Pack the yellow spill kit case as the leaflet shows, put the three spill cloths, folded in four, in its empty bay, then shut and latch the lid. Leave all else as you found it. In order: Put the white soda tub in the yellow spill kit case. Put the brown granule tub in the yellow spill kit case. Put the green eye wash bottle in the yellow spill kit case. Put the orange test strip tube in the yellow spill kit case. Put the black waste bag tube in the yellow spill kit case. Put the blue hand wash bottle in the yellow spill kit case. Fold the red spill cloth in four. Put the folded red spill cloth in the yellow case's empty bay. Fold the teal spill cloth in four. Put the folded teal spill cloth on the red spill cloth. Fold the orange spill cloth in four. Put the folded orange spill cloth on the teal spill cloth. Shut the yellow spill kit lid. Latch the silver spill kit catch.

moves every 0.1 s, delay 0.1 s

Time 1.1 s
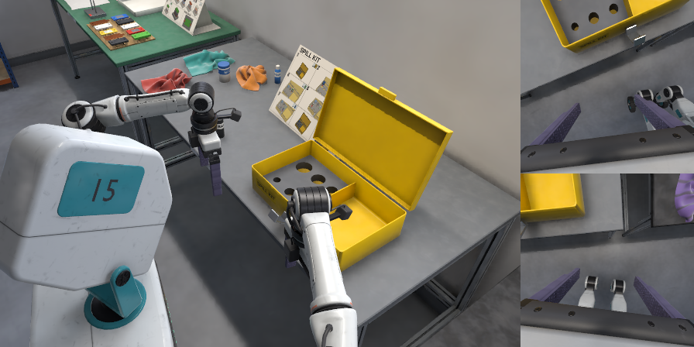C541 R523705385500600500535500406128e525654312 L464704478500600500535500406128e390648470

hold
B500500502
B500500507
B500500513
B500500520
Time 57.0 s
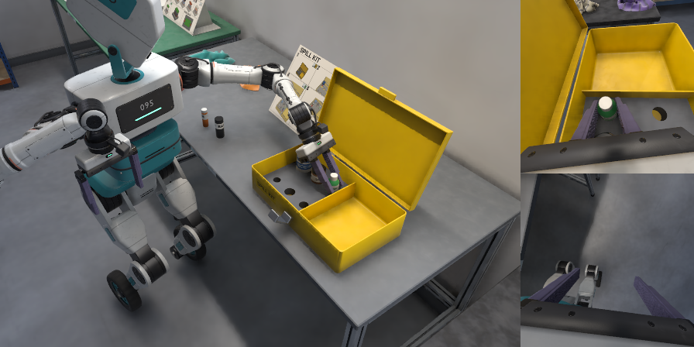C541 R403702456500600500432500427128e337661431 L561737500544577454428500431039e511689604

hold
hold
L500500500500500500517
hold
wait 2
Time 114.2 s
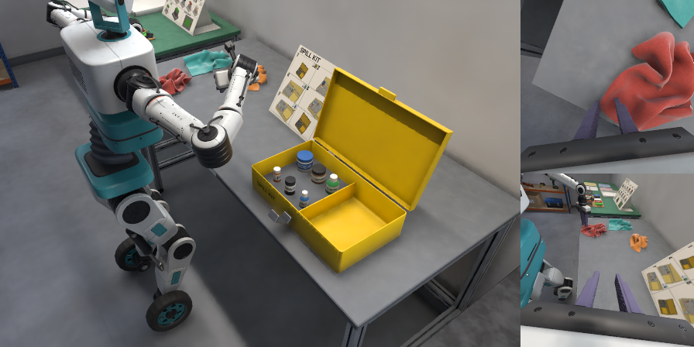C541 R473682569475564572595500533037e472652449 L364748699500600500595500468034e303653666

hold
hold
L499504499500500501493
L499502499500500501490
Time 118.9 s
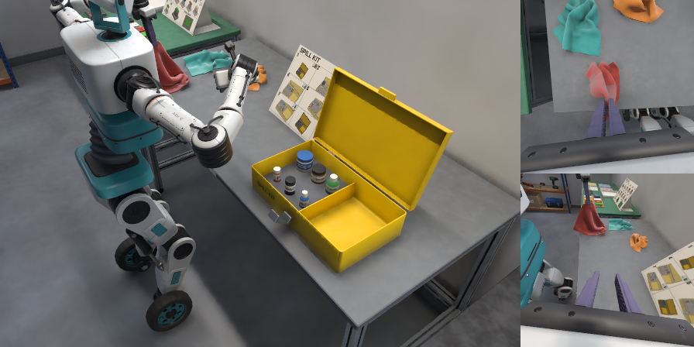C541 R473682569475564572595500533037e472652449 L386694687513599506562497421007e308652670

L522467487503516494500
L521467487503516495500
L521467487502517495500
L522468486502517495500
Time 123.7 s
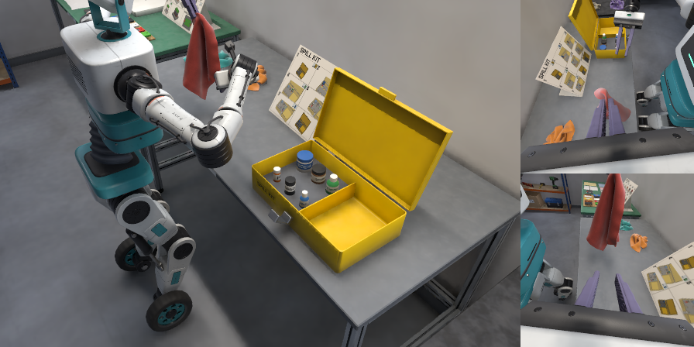C541 R473682569475564572595500533037e472652449 L442646635540582459428500430007e355631681

hold
hold
hold
hold
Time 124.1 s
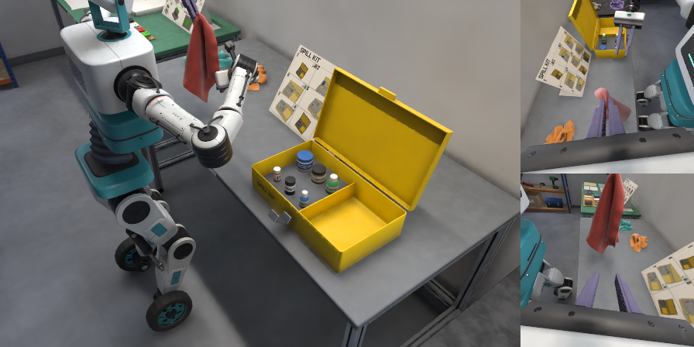C541 R473682569475564572595500533037e472652449 L442646635540582459428500430007e355631681

hold
hold
hold
hold
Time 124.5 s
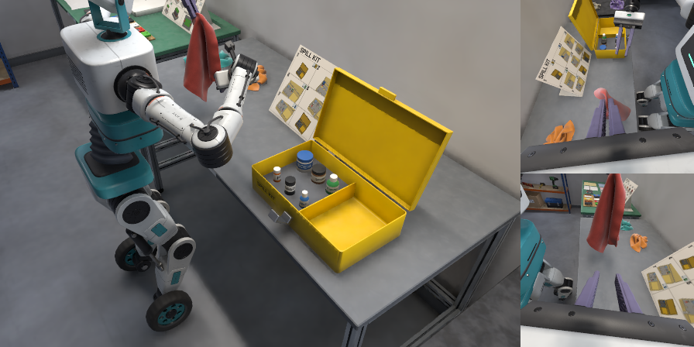C541 R473682569475564572595500533037e472652449 L442646635540582459428500430007e355631681

hold
hold
hold
hold
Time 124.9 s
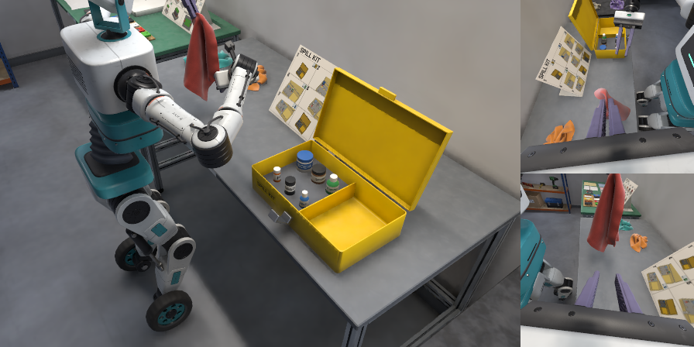C541 R473682569475564572595500533037e472652449 L442646635540582459428500430007e355631681

hold
hold
hold
hold
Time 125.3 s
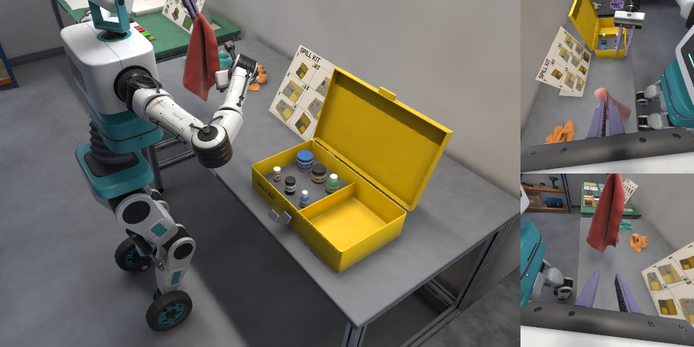C541 R473682569475564572595500533037e472652449 L442646635540582459428500430007e355631681

hold
hold
hold
hold
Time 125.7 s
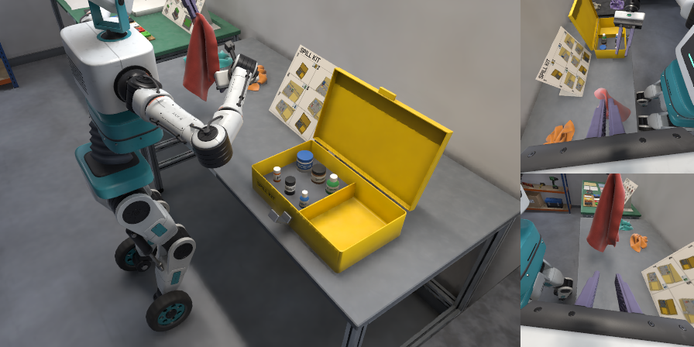C541 R473682569475564572595500533037e472652449 L442646635540582459428500430007e355631681

hold
hold
hold
hold
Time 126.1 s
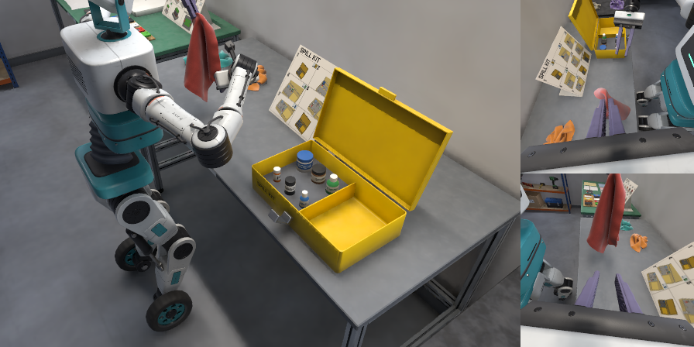C541 R473682569475564572595500533037e472652449 L442646635540582459428500430007e355631681

hold
hold
hold
hold
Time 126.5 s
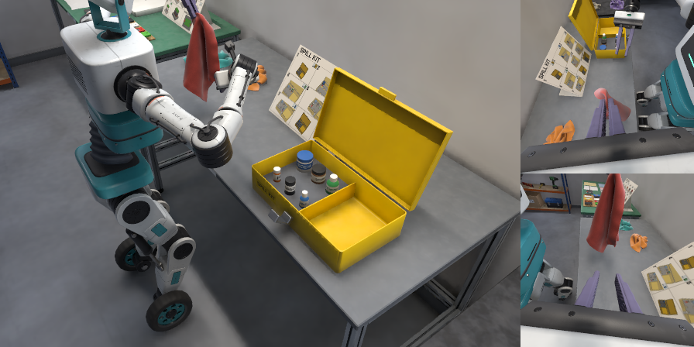C541 R473682569475564572595500533037e472652449 L442646635540582459428500430007e355631681

hold
hold
hold
hold
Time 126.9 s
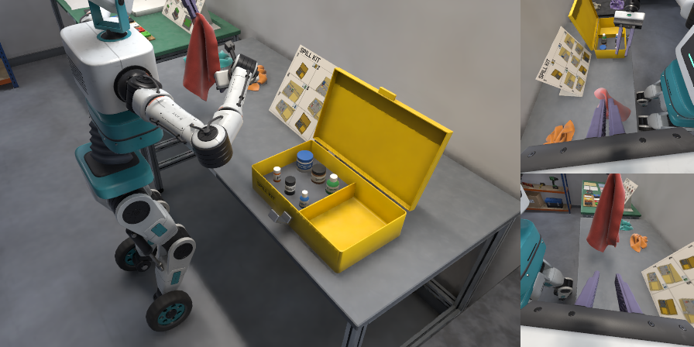C541 R473682569475564572595500533037e472652449 L442646635540582459428500430007e355631681

hold
hold
hold
hold
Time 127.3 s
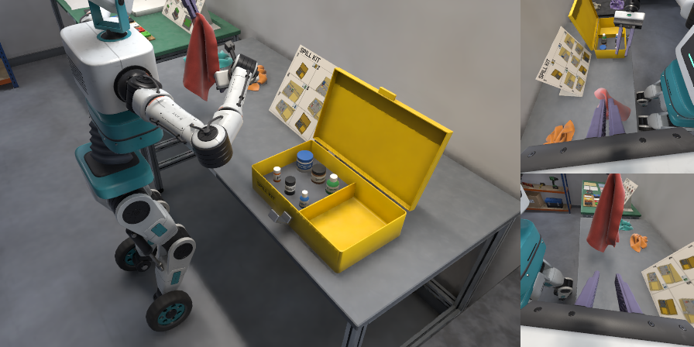C541 R473682569475564572595500533037e472652449 L442646635540582459428500430007e355631681

hold
hold
hold
hold
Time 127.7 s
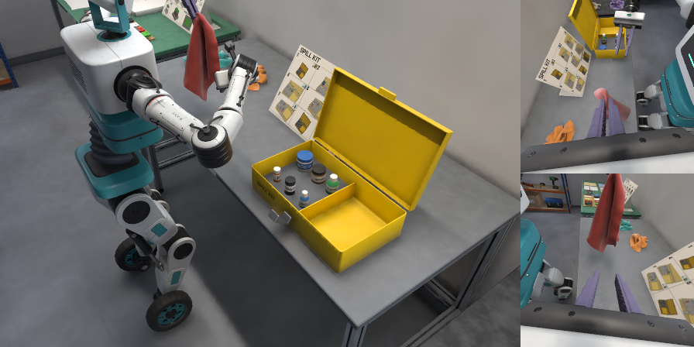C541 R473682569475564572595500533037e472652449 L442646635540582459428500430007e355631681

hold
hold
hold
hold
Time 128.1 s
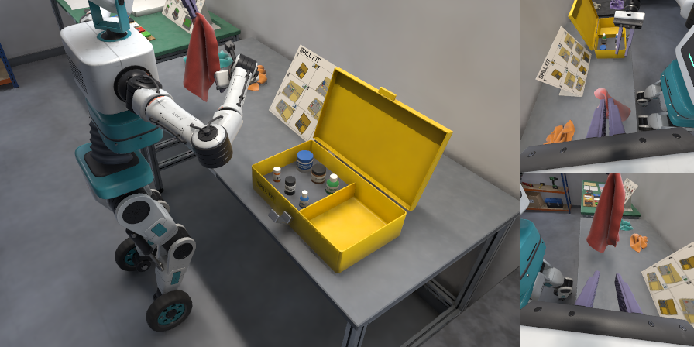C541 R473682569475564572595500533037e472652449 L442646635540582459428500430007e355631681

hold
R500503507503498502500
R499506515506495504503
R499509523509493505500
R499510527511493506504
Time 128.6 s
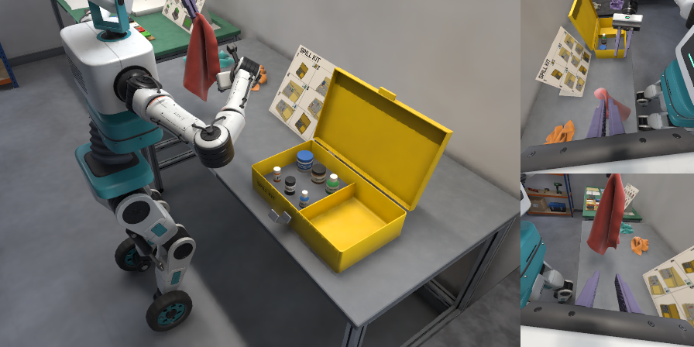C541 R472683572471560574593501536037e474654450 L442645635540582459428500430007e355631681

R499511529511492507500
R499511529511492507500
R499511529512492507500
R499511529512492506500
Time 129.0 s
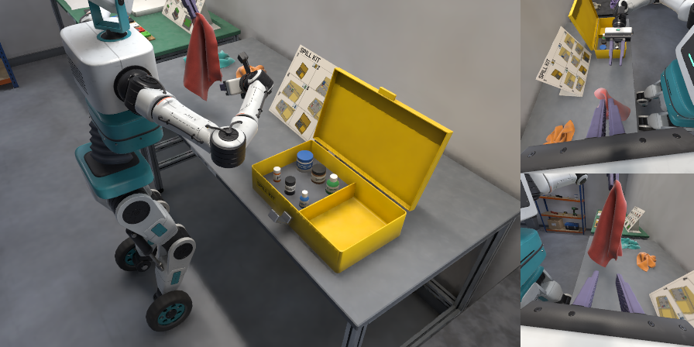C541 R472688585456544578588504548041e481662460 L442646635540582459428500430007e355631681

R499511528512492506500
R499510528512492507504e509528532
R499510528512492507500e506531536
R499510527511492506500e501535538
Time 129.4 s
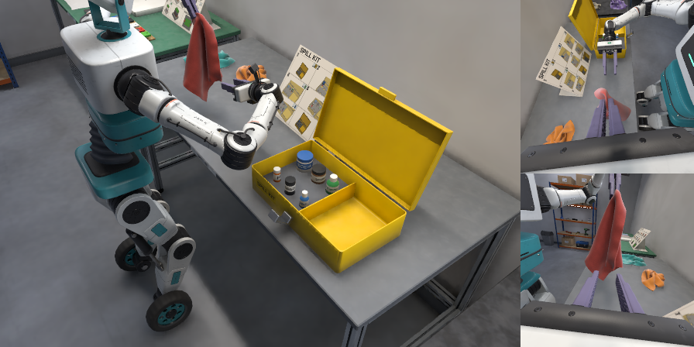C541 R471692597442524578580503559041e486675474 L442645635540582459428500430007e355631681

R499509520508494505500e498530531
R500506513505497503500e497520521
R500502506503499501500
hold
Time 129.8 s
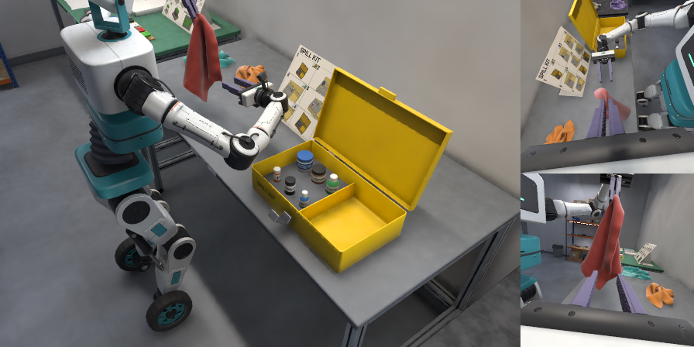C541 R471696606433509574574501567045e486687488 L442646635540582459428500430007e355631681

hold
hold
hold
hold
R496501506e498506505
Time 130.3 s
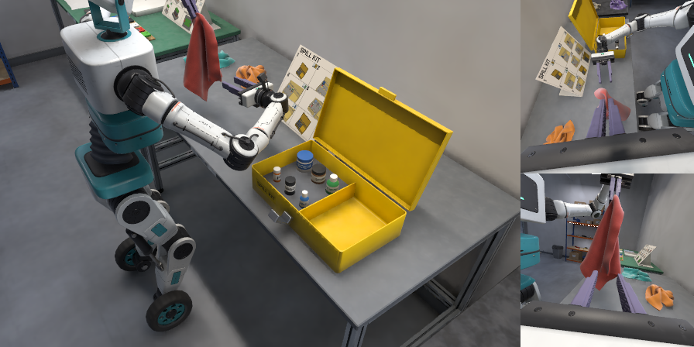C541 R471696607433509574574500567045e486688488 L442646635540582459428500430007e355631681

R491502512500500500496e496511509
R486503517e497510512
R483503520500500500493
R481504522500500500496
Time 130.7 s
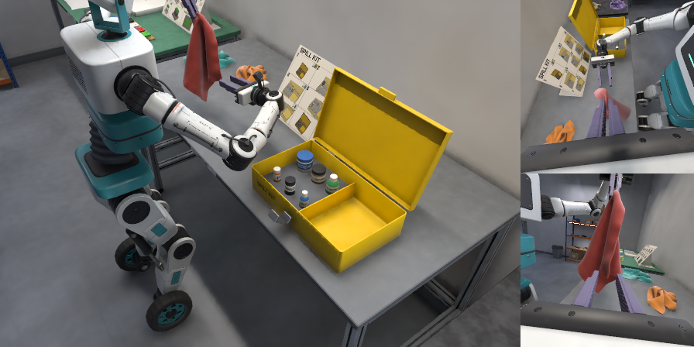C541 R466697612433509574574500567038e485691492 L442646635540582459428500430007e355631681

R482504522
R486502517
R491501511
R495501505
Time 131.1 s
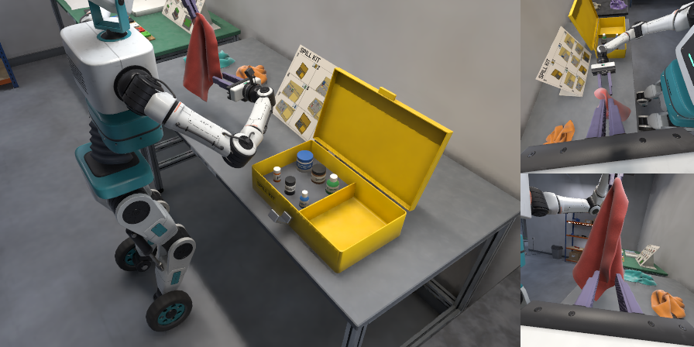C541 R459698621433509574574500567037e484694498 L442646635540582459428500430007e355631681

hold
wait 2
R501500500500500500463
hold
hold
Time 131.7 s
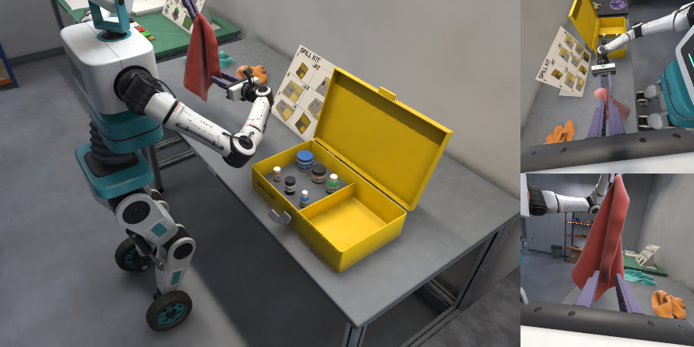C541 R459698621433509574574500567037e484695499 L442646635540582459428500430007e355631681

hold
hold
hold
hold
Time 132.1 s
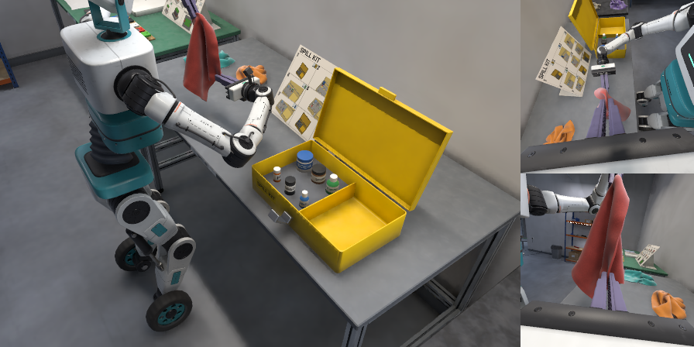C541 R459698621433509574574500567003e484695499 L442646635540582459428500430007e355631681

hold
hold
hold
hold
